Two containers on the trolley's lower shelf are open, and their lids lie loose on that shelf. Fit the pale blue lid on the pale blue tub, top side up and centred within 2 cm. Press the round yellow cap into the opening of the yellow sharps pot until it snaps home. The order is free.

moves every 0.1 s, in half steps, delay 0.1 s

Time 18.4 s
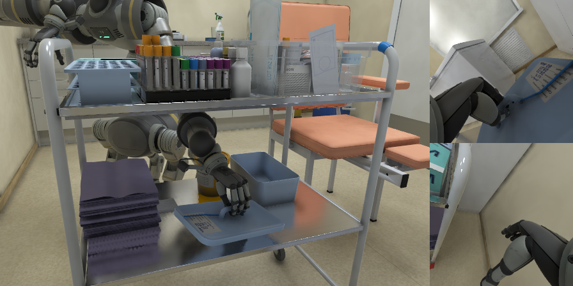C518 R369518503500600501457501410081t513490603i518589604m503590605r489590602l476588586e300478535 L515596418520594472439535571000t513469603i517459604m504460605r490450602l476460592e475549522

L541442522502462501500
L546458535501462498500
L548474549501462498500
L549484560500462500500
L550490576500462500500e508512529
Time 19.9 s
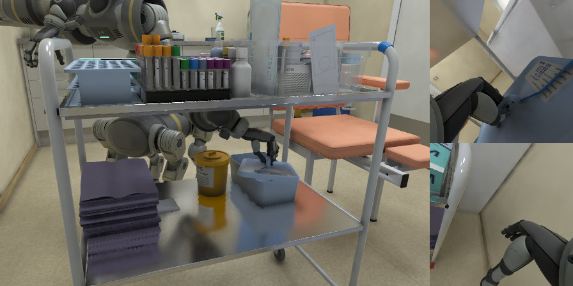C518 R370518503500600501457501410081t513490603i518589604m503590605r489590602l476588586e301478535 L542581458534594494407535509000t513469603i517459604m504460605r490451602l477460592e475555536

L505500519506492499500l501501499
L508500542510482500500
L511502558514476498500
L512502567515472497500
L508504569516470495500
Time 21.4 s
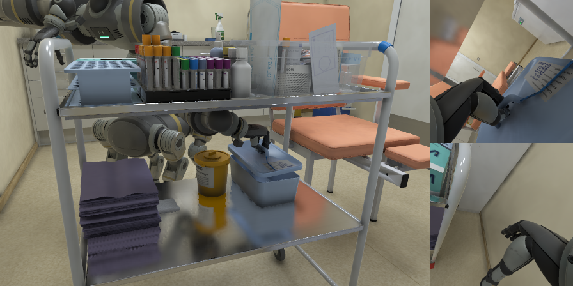C518 R369518503500600501457501410081t513490603i518589604m503590605r489590602l476588586e301478535 L543583490533588535414543473000t513469603i517459604m504461605r490451602l476461591e471557539

L502520501499502502500
L502536501496504502500
L502536501497504500500t499494498i500506498
L500526500
L502514504
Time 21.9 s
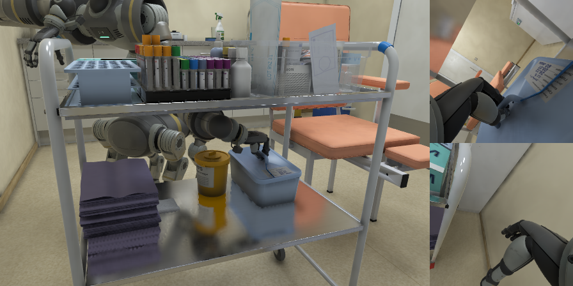C518 R369518503500600501457501410081t513490603i518589604m503590605r489590602l476588586e300478535 L543589490533588533413542475000t513469603i518459604m504461605r490451602l476461591e471557540

L502506507
L504502511
L504500508
L504504505498500503500
L503506502496500505500
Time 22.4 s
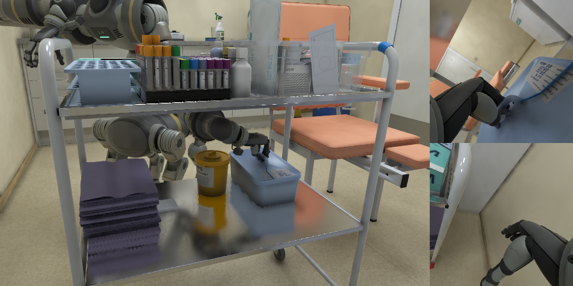C518 R369518503500600501457501410081t513490603i518589604m503590605r489590602l476588586e300478535 L544591491533589533413542475000t513469603i518460604m504461605r490451602l477461591e471558541

L500508500494500505500
L498510499494500505500
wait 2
L500500500t500495499i499504499m500501500
Lt500498500i500501500
L500498500t500501500i500500499m500500499l500499500
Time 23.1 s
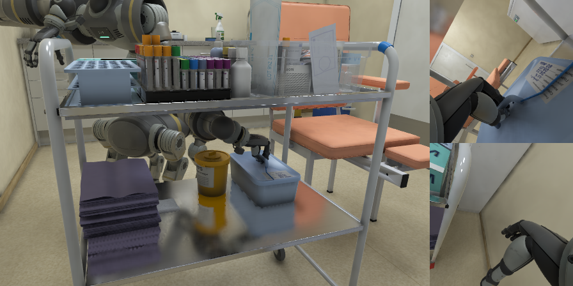C518 R369518503500600501457501410081t513490603i518589604m503590605r489590602l476588586e301478535 L544593491530591529411538473000t513469604i518458605m504461605r490451602l477461591e470558542

Lm500499500r500499500
Lt500501500i500499500m500499500r500498500l500498500
Li500498500m500499500r500498500
Lt500504500i500497500m500497500r500496500l500497500
L501498498t500509500i500491500m500490500r500493500l500494500
L500494500t500515500i500486501m500486500r500491500l500485501
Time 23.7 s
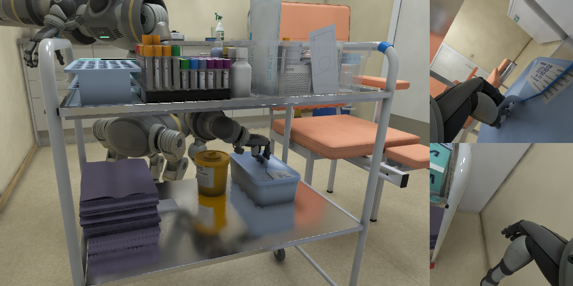C518 R369518503500600501457501410081t513490603i518589604m503590605r489590602l476588586e301478535 L544592491530591529411538473000t513471604i519457604m504459605r490449602l476459591e470558542

L498490503t500519500i500485501m500485500r500490500l500484501e507498508
L489476514t500521500i499486501m500487500r500489500l500482500
L478462529499500502500t500518499i499488500m500487500r500489500l500487500
R500500500 L464464553t500504500r500493500l501490500
L457474576499498502500t500496501r500498500
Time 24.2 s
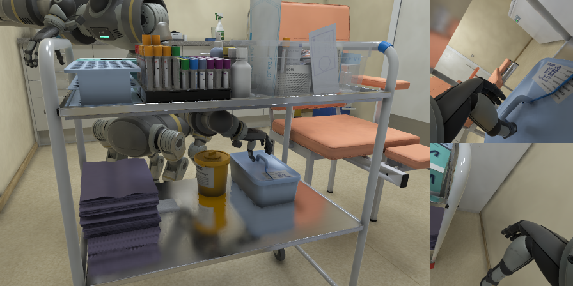C518 R370518503500600501457501410081t513490603i518589604m503590605r489590602l476588586e301478535 L542587494529591529411537473047t513497604i518436606m504438605r489433602l476436592e470559546

L460482588t500493501r500501500
L468484591500498500500t500494501r500502500
L476486595502498501500t500496500
L481486591t500497500
L483488578500498500500
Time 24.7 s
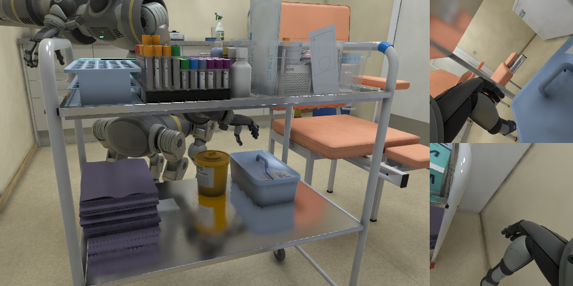C518 R370518503500600501457501410081t513490603i518589604m503590605r489590602l476588586e301478535 L531581520528592529411536471045t513490605i518432605m504433605r489432602l477431592e459561572

L486492557
L491496531
hold
hold
hold
